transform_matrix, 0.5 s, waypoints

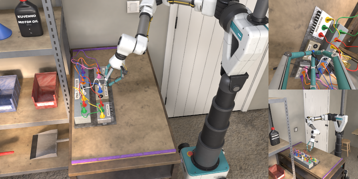R 631 -167 137, 36 -5 -93, 92 -13 36, 9, tips 0 -13 198, 9 4 199, -10 5 198. Base. Camera 682 1005 1229, -12 -71 -70, -99 15 2
matrix: 0.144 0.922 0.360 0.631 0.990 -0.134 -0.053 -0.167 -0.001 0.364 -0.931 0.137; gripper: 0.009; thumb: 0.000 -0.013 0.198; index: 0.009 0.004 0.199; middle: -0.010 0.005 0.198
base: 0.000 0.000 0.000

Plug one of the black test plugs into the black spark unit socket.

matrix: 0.009 0.899 0.439 0.674 1.000 -0.010 0.001 -0.158 0.005 0.439 -0.899 0.105; gripper: 0.007; thumb: 0.000 -0.005 0.196; index: -0.012 -0.003 0.190; middle: 0.011 -0.002 0.190
